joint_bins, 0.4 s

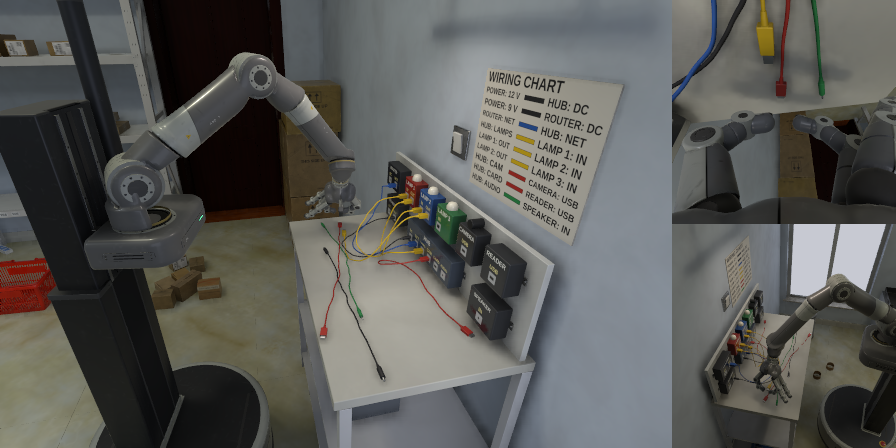R joints -29 50 2 91 -125 -38 7, 573 444 64, -1 48 -88, -100 6 4, 22, tips 0 -24 158, 30 121 160, 0 21 160, -30 122 159. Torso joints 780. Camera 507 -860 671, 4 89 -45, 100 -4 -1

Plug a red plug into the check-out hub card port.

89 138 91 111 107 119 193 36 128 128 128 128 128 128 128 128 128 128 128 128 128
